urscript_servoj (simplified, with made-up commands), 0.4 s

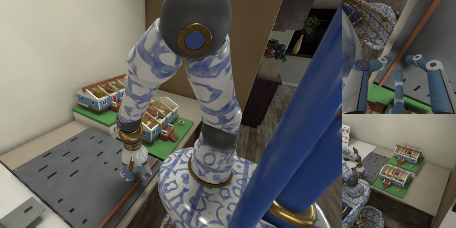R joints -82 31 -60 143 49 36 -20, 292 121 51, -6 -3 -100, 100 0 -6, 34, tips 0 -25 146, 21 12 146, -22 13 147. Torso joints 537. Base. Camera 27 415 558, 38 -77 -51, -88 -48 7
servoj([-1.4272, 0.5376, -1.0508, 2.4922, 0.8585, 0.6210, -0.3484])
rq_move(194)
set_thumb([0.000, -0.025, 0.146])
set_index([0.021, 0.012, 0.146])
set_middle([-0.022, 0.013, 0.147])
set_torso([0.537])
set_base([0.000, 0.000, 0.0000])

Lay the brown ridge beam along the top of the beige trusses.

servoj([-1.3484, 0.5737, -0.9491, 2.5012, 0.9630, 0.5593, -0.4300])
rq_move(211)
set_thumb([0.000, -0.020, 0.146])
set_index([0.018, 0.010, 0.146])
set_middle([-0.018, 0.010, 0.147])
set_base([0.000, 0.000, -0.0001])
